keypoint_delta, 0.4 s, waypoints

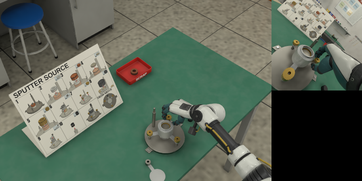R 137 1107 840, -28 94 21, -76 -35 55, 30, tips 16 26 125, 24 68 126, 7 74 126, -10 40 66, -21 40 59. Base. Camera 1166, -1 74 67, 100 1 0

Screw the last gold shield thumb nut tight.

R498490538498499501505503496t499500500i500499500m499493499r500500500l500500500 B500500499
